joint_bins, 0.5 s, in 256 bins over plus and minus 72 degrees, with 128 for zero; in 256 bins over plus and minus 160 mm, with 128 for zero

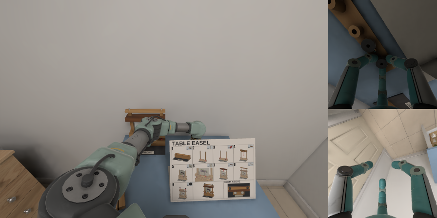R joints 123 69 -101 119 120 -117 13, 475 -409 397, 43 -23 -87, 31 95 -10, 51, tips 0 -33 146, 29 16 147, -29 17 146. L joints 66 39 -83 65 102 -88 96, 575 329 21, 0 0 -100, -73 -68 0, 22, tips 0 18 146, 17 -10 146, -17 -10 146. Torso joints 375. Base. Head 48 31. Camera 86 66 694, 57 64 -51, 74 -67 0

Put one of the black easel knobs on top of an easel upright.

128 128 128 128 128 128 128 90 128 128 128 128 128 128 128 128 128 130 129 128 130 129 126 130 12 128 128 128 128 128 128 128 128 128 128 128 128 128 128 128
